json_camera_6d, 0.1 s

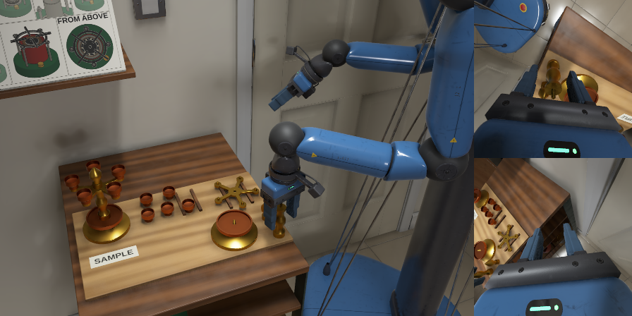R 115 -163 1399, -71 56 43, 23 -38 89, 42. L 105 141 1130, 0 81 59, -79 36 -49, 58. Base. Camera 845, 0 -81 -59
{"right": {"position": [0.115, -0.163, 1.399], "rotation": [-0.667, -0.732, -0.141, 0.234, -0.385, 0.893], "gripper": 0.042}, "left": {"position": [0.105, 0.141, 1.130], "rotation": [0.608, 0.464, -0.644, -0.794, 0.356, -0.493], "gripper": 0.058}, "base": [0.000, 0.000, 0.000]}

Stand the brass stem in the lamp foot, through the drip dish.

{"right": {"position": [0.115, -0.163, 1.399], "rotation": [-0.667, -0.732, -0.140, 0.234, -0.384, 0.893], "gripper": 0.042}, "left": {"position": [0.105, 0.147, 1.134], "rotation": [0.608, 0.469, -0.641, -0.794, 0.353, -0.495], "gripper": 0.046}, "base": [0.000, 0.000, 0.000]}
